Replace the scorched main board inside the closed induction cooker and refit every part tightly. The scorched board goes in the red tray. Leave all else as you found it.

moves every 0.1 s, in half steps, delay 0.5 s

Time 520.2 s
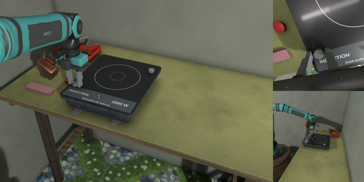C537 R444646452500600500590500456032

R499496497500534500500
R499496497500578500500
R499496497500612500500
R501496498500626500500
R501496498500630500500
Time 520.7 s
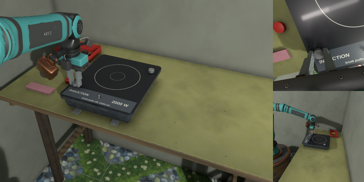C537 R444646452500600500590500456023

R501496498500632500500
R501496498500632500500
R499496497500632500500
R499496497499630502500
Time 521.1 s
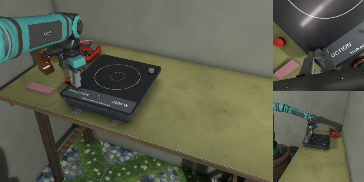C537 R444646452500600500551500414023

R499496497499630502500
R499496497499630502500
R499496497500632500500
R499496497500632500500
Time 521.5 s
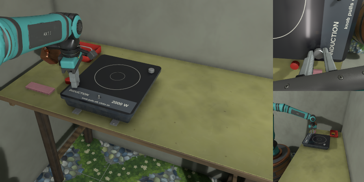C537 R444646452500600500482500402023

R499496497499632502500
R499496497499632502500
R499496497499632502500
R499496497500630500500
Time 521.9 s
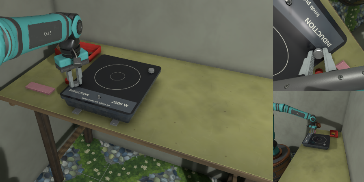C537 R444646452500600500411500454023

R499496497500630500500
R499496497500630500500
R499496497500632500500
R499496497500632500500
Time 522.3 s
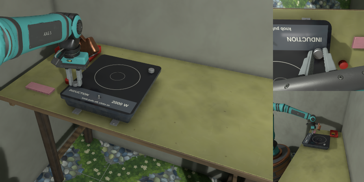C537 R444646452500600500406500534023

R499496497500632500500
R499496497500632500500
R499496497500630500500
R499496497500606500510
